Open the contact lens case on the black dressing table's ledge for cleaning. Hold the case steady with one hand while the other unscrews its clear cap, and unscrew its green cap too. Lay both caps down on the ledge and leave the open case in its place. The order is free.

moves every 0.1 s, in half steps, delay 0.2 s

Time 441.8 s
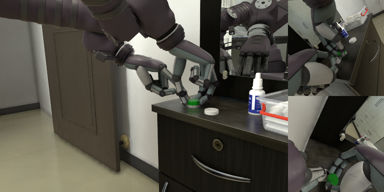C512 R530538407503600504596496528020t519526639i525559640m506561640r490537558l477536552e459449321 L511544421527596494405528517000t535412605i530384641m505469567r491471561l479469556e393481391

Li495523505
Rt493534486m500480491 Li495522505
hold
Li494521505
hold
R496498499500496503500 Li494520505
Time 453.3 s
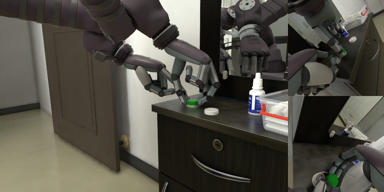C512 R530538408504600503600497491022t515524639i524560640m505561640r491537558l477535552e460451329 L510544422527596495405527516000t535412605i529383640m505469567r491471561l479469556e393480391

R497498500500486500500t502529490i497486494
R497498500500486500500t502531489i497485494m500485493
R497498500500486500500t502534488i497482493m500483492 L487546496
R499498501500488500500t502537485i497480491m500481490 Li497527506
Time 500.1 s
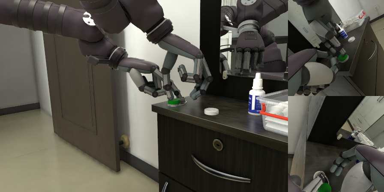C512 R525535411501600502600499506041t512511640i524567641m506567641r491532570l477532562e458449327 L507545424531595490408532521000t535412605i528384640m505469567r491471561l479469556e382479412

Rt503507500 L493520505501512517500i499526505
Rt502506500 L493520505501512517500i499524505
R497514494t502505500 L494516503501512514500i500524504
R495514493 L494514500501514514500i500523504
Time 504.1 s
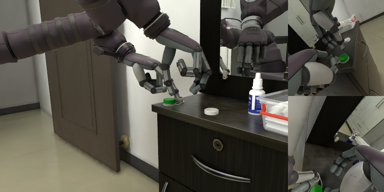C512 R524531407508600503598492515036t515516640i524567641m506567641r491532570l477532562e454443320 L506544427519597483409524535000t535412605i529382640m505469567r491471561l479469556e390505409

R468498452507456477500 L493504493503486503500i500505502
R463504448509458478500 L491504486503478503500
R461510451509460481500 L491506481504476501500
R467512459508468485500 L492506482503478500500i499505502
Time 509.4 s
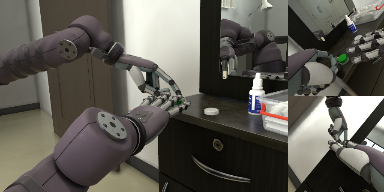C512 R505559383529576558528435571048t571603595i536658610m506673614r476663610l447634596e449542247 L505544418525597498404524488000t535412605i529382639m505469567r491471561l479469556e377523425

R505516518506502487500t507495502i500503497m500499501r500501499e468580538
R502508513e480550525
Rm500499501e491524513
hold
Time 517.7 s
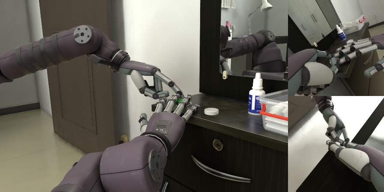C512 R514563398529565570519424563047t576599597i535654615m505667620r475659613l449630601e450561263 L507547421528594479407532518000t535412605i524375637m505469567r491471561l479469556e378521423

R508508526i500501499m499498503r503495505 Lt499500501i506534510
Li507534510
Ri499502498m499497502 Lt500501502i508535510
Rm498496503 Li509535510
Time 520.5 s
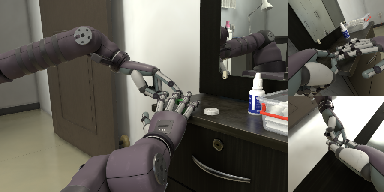C512 R516563400532561573515421560048t576599597i536659610m505666622r475658614l449630601e450564266 L507547424527593477406531513000t534413608i534376637m505469567r491471561l479469556e379521423

R486504471486500509500i499498502 Li500535509
R481506467489500509500 L494534492512510519500i496535508
R481508461m499499501r501497501 L492532490i492534508
R480508460493500507500m501501499r500498501 L493530493512504522500i489533508
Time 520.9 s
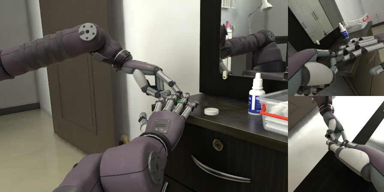C512 R514562397531563571516423562045t576599597i535655614m504664624r477658615l449630600e449562263 L508547424526594477406530516000t534412606i544381638m505469567r491471561l479469556e381518421

R480506460m502501499r500499499 L491530495i488532508
R480504463497500506500r500499499 L493530493512502522500i487531508
R481504467m502499501r500498501 L491530495511502524500i486531508
R485504475r500501499 L491530495i486531508
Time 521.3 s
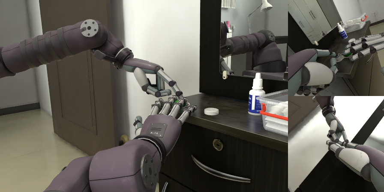C512 R511563390529566569519425564047t576599597i535655614m505668620r476658613l449630600e445558256 L508546423523595479405527518000t534412606i543382639m505469567r491471561l479469556e382516420

R489502485m501497503r500500502 L491532495511500524500i487530508
Rm500498502 L491532498i487530507
Rm500500499 L491532498511498524500i487529507
Rm500501499
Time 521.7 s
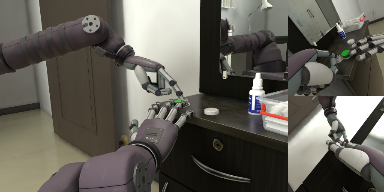C512 R509564387528567569520426564046t576599597i535655614m506665622r476658614l449631600e443557253 L508545422521596480405525519000t534412606i538383640m505469567r491471561l479469556e384514418

R500500500 L492534500510498522500i487529506
L490536502510498522500
Li488528506
hold
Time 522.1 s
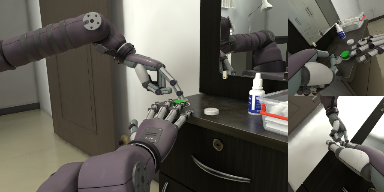C512 R509564386528567569520426564047t576599597i535655614m506666621r477657616l449631600e443557252 L508544421519596481404522519000t534412606i535384640m505469567r491471561l479469556e385512417

hold
L490540505i489528506
Li488527506
hold
Li488527506
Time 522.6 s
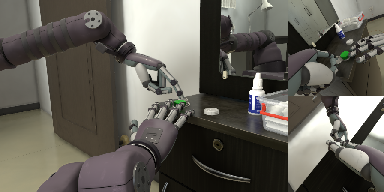C512 R509564386528567569520426564046t576599597i535655614m506666621r477657616l449631600e443557252 L508544421518597482404521520000t534412606i532384641m505469567r491471561l479469556e385511416

hold
R499500501 L490540502i493528506
hold
hold
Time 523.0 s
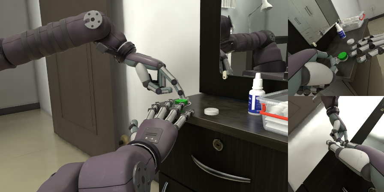C512 R509564386528567569520426564046t576599597i535655614m506666621r477657616l449631600e443557252 L508543422518597482404521519000t534412606i525382640m505469567r491471561l479469556e385511416

Rl500499501
Ri501503496m500504495r499504496l499503497
R501498499496498502500i501508491m500509489r499509490l498507492e515474492 L486540501i496528506e517502475
R500494497490496505500l498507491 L482540502i497528506
R501488493483496506500l499504495 L479540505
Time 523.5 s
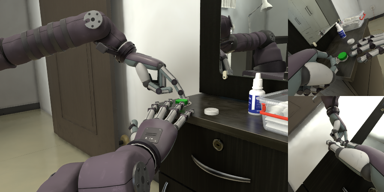C512 R509564387528567569520426564050t576599597i536658610m506670617r476661611l448634596e443557252 L508543422518597483404521519000t534412606i525382640m505469567r491471561l479469556e385511416

R500486492476494508500l500501499 L475540507
R499482489472494510500 L475540507i498530506
R499484489471494511500l500499501 L476540505
R499482489471494511500 Li498530506
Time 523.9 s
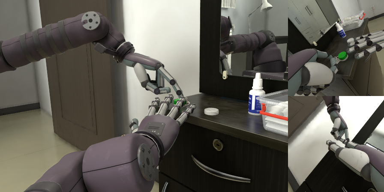C512 R509563385524574563521433571055t576599597i536663605m506675611r476665606l447638591e448548250 L507544423518597483404521519000t534412606i526381640m505469567r491471561l479469556e384513418

R499484489471494511500 Li498530506
R500490494478494507500
R499500501 L492538500i497531507
R497510506494498503500 L493538499i497531507
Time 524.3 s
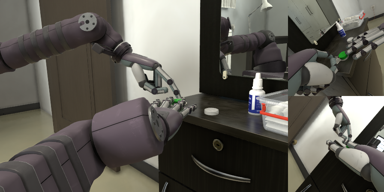C512 R508561383517584551522447582055t576599597i536663605m506676610r476665606l447637592e456528248 L505544423518597483404521518000t534412606i529381640m505469567r491471561l479469556e382514420

R498514509m499499503
R498512509 Li496531507
R499510507m498497505
R500508506 L490540496
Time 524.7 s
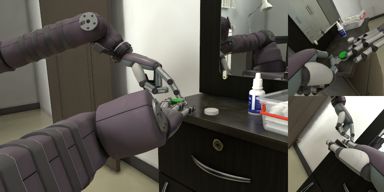C512 R508562383515586549521449584056t576599597i536663605m507677609r476665606l447637592e459522250 L506544424518597482404521518000t534412606i530382640m505469567r491471561l479469556e383514419

Rm497497504
Li496530506
hold
Rm497496505
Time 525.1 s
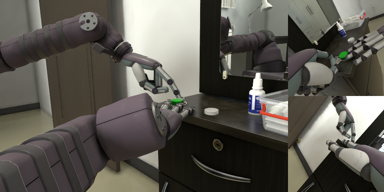C512 R508563384515586549521449583056t576599597i536663605m507677609r476665606l447637592e459524250 L506544423518597482404521518000t534412606i529383640m505469567r491471561l479469556e383514419

Rm497495506
R500504503 L490540496
R496506504498502509500m496495507 L490540493
R493508510498502511500 L487540491
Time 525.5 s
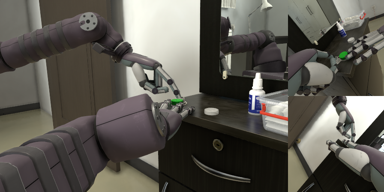C512 R508563384515586549520448583055t576599597i536663605m507677609r476665606l447637592e459524250 L506544423518597482404521518000t534412606i529383640m505469567r491471561l479469556e383514420

R492510517498506511500m496494508 L487540488
R493512523497512506500 L487540485
R492514530496518504500 L485540484i498530506
R492516533497520503500l501498503 L488540481i499530506
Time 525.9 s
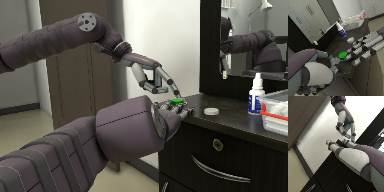C512 R507563386514585551524448582055t576599597i536663605m507675612r473666605l446639590e458529251 L505543423518597483404521517000t534412606i527382640m505469567r491471561l479469556e382515421

R493514534496520504500m495496505r503499501 L488542481
R496516531496520504500i500499501m494496505r505499502l501497504 L488540481
R500514530m493496504r506499502l501497505
R501516525493510505500m492497504r507499502 L488540484i504531506
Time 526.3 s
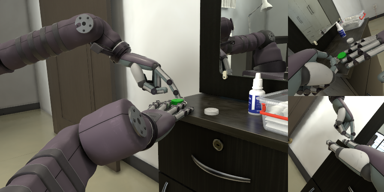C512 R506564390519584551531445578055t576599597i536663604m509674612r471665605l446639589e455544255 L505543422519597483404521516000t534412606i524382640m505469567r491471561l479469556e381515422

R502514518m490497503l501496506 Li505532506
Rm489498502r509500501 Li506532506
R502514510 Li506533507
Rm488499501r510501501l502496506 Li506534507
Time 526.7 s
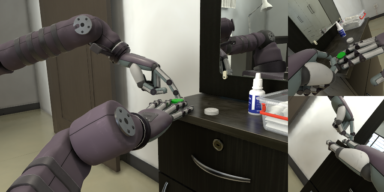C512 R506564392524582551535443574054t576599597i536663605m510673613r471664606l446639590e453554260 L504544421518597483403521515000t534412606i524380639m505469567r491471561l479469556e380516422

Rm487500501r511501501 Li505534507
R500514508491498510500m486500500r512501501l502495506 Li505534507
R501512511m486500500l501495507 L491540483i505534507
R502512513m485499500r514500501 Li505533506
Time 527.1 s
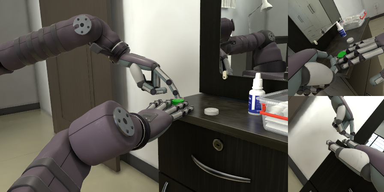C512 R506564392525582551536443574054t576599597i536663605m509674612r470665606l448639591e453555260 L504544421519597483403521515000t534412606i527382640m505469567r491471561l479469556e380516422

R504510517m485500499r515501501 Li505533506
R505510521492496509500r516501500l500495506 L491540481
R507510525m484501497 Li505532506
R507510528m483502495r517503497l500496504 L490540478
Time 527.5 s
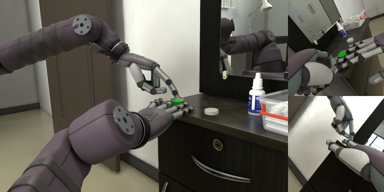C512 R506563393525582552536443574053t576599597i536663605m509673614r470663608l448637593e453556261 L504543422519597483403521515000t534412606i528383640m505469567r491471561l479469556e380516423

R509510529m482504493r518504495l500497503 Li506533506
R509510529m482505491r519505494l499498501 L490540475
R507510528488496511500m481506489r519506492l499499499 L489540474i508533506
R506508527m480506488r520506491l499501498 L489540471
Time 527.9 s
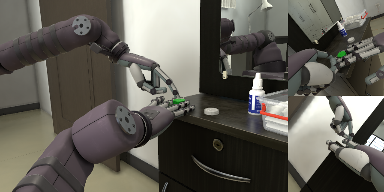C512 R508563395526581553536441572052t576599597i536663605m509670617r470661610l448635595e453557263 L504544422519597484403521513000t534412606i526382640m505469567r491471561l479469556e380516423

R505508524488496511500m479508485r521508489l499502496 Li509533507
Rm478509482r522509487l499503494
Rm478510480r522510485l499503493
Rm477510480r523509485l498503494 Li512535507
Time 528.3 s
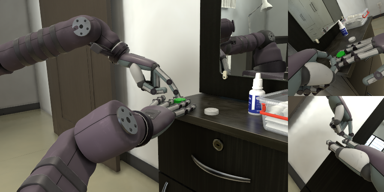C512 R508563396526580553536440572053t576599597i536663605m510672616r470663607l447637593e454558264 L504544422519597484403521512000t534412606i524379639m505469567r491471561l479469556e379516423

Rm476508485r525506488l499503494 Li513536508
Rm475507486l499502494 Li514537508
Rm475506488r527503494l499502495
Rm474506489r528503496l499501496 L489542468i515538508
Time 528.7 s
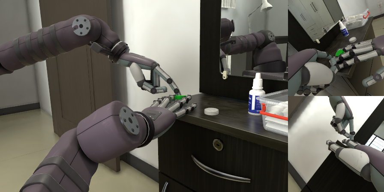C512 R508564397525581553536441573055t576599597i536663605m510676608r469669597l446640587e454558265 L504543422519597483403521511000t534412606i524378638m505469567r491471561l479469556e379516423

Rm473505491r529500501
Rm472504491r530499503
Rm471503491l500501497
Rm470503491r527499502l500501497 Li514538507
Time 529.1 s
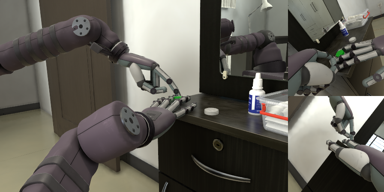C512 R508564397525581553536442573055t576599597i536663605m511677609r473667600l445641586e454557264 L504544422519597483403521511000t534412606i524378638m505469567r491471561l479469556e379516423

Rm469504491r528500501l500501497 Li514538507
Rl500501497
Rm468504491r528499502l500501498 Li514538507
Rr528498502l499500498
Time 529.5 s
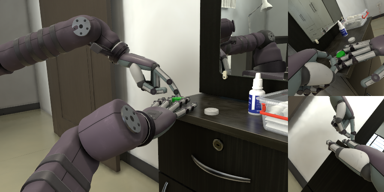C512 R508564397525582552536443573055t576599597i536663605m515676610r473668602l446641586e455557265 L504544422519597483403521512000t534412606i524379639m505469567r491471561l479469556e379516423

Rr528498503l499500498
R500500508492494506500
R502500507492492506500r528497503
R503504503490488508500 Li514537507
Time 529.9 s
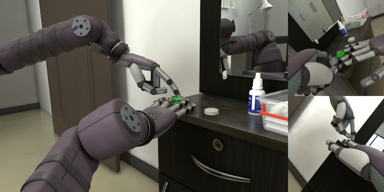C512 R508564397525582552536443573055t576599597i536663605m515675611r473667603l446641586e455557265 L504544422519597484403521512000t534412606i524379639m505469567r491471561l479469556e379516423

R503506500490486508500r528497504 L490538475
R503508497490484508500l499501497
R501510496490484508500r528496504 L493540475i512536507
R501510499490486508500m468505488r529496504 L493540475i512535507
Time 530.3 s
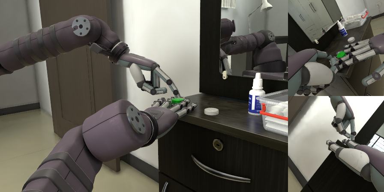C512 R509564396523582553533443575054t576599597i536663605m515674612r472666604l447641587e456554263 L504544422519597484403521513000t534412606i526381639m505469567r491471561l479469556e379516423

R500510500490488508500l498500497 L493540475
Rm468506487l498500497
Rr529495505l498500497
Rm468507487r529495505l498500497
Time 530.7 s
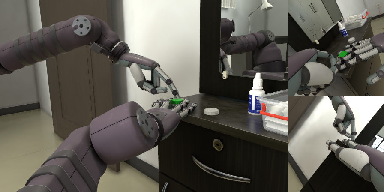C512 R509564394521582553529443577054t576599597i536663605m514673612r471666603l446641586e457548260 L505543422519597483403521513000t534412606i531384641m505469567r491471561l479469556e380516423

R498510509m468507487r529496504 Li506531505
Rm468507487r529496503 Li506530505
Rr529497502
Rm468506487r529498501l499500498 Li505528505
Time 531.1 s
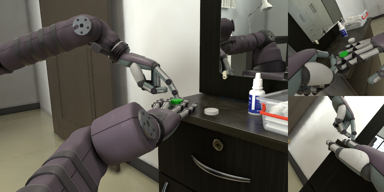C512 R509564394521582553528443577055t576599597i536663604m514675611r472666604l445641586e458547259 L504543422519597483403521513000t534412606i533386641m505469567r491471561l479469556e380516423

Ri500499502m468506487r529498500 L492542476
Rm465505487r529499499 Li504527505
Rr529500499l500500498 Li504526505
Rr529500498
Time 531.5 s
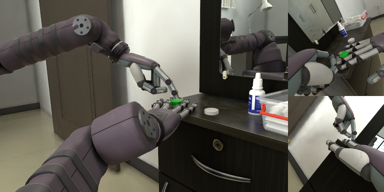C512 R509564394520582553528443577055t576599597i536664604m514675610r471666603l445641586e458546259 L504543422519597483403521513000t534412606i533386641m505469567r491471561l479469556e380516423

Ri500498503m468505488r529501497l500500498 Li504525505
Rr529501496l499500498 Li503525505
Rr529502496l499500498 Li503524505
Rm468504489r529502495l499500498
Ri500497503r529502495l499500498 Li502524505
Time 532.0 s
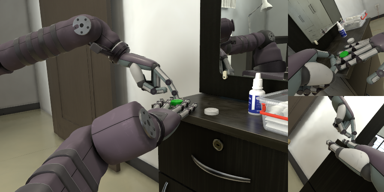C512 R509564394520582553528443577055t576599597i537664604m514676610r470666603l446641586e458546259 L504543421519597483403521514000t534412606i533385641m505469567r491471561l479469556e380516423

Rr529503494l499500499 Li502523505
Ri500497503m468503490r529503494
Rm468503489r529503493 Li501523506
Rm468504488r529504493 Li501523506
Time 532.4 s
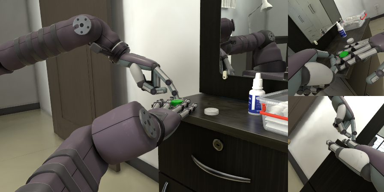C512 R509564394520582553529443577055t576599597i537663605m514676609r469667602l446641586e458546259 L504543421519597483403521514000t534412606i533384641m505469567r491471561l479469556e380516423

Rm469504487r529504492 Li500522506
Rm469505486
R499510513i499498504l499499500 Li500522505
R499508516493494507500i499497505m469505488r529502496l499498501 L495542482i500523506
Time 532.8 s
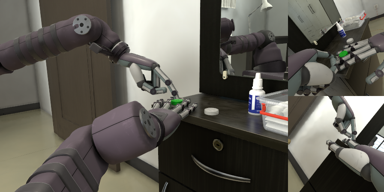C512 R509564394520583553529444577055t576599597i537663604m513676609r469668601l446642585e458546259 L504543421519597483403521515000t534412606i532383641m505469567r491471561l479469556e380516423

R501508520m469504489r530501499 Li500523506
R503510524492492509500i499495506m469504491r530500501l499498502 L496544483i500524506
R504512525i499496506m469503492r530500502l499498501 Li500524506
R504512528m469503492r530499504 L496544483i500524506
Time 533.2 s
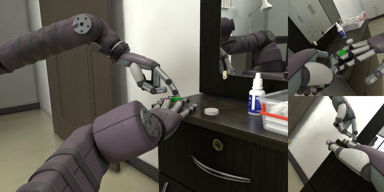C512 R510564395519582554528443577056t576599597i536663604m511676607r469668599l446641586e459546260 L504543421519597482404522515000t534412606i531382640m505469567r491471561l479469556e380516422

R506514529m469502494r530499504 L496544483
R504514531485494508500r530499503l500499500
R503516530m469501494
R501514525i500497503m469501494r530499502 L495542485
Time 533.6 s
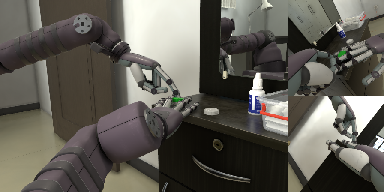C512 R511564396519581555528442577055t576599597i536662606m512677608r469667602l445640587e459546261 L505543421519597482404521515000t534412606i528382640m505469567r491471561l479469556e380516422

Rm469501494r530499503l500500499 L495540482i504526506
R497516519r530498504
Ri500497503l500500498 Li505526506
Ri500497502r530498504l500501498
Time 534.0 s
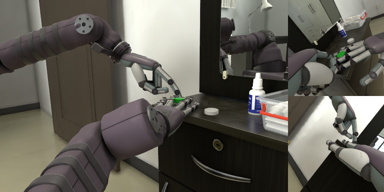C512 R511564398519582554528443577054t576599597i536662606m511675611r468666604l446640588e461546262 L505543421519597483403521515000t534412606i526381639m505469567r491471561l479469556e381515421

Ri500498501m469503491l500501497 Li506526507
Ri500499499l500501497
Ri500500498r530497505l500501497 Li507527507
Ri500501497m469504489l500501497
Ri501501496r530496506l500501497 Li508528507
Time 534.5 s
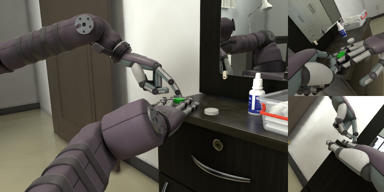C512 R511564398519582554528443577054t576599597i536662606m511674612r467666603l446640587e461546263 L505543421518597483403521514000t534412606i525381639m505469567r491471561l479469556e381515421

R495516517i501502496m469504489l500501497 L493542478
R495516520i501502495r530496506l500500498 L493542475i508529507
R495516523486494506500i501502495m469504489r530496507l500500498 L496544472i509529507
R494516524485494505500i500503494 L496546469i509529507
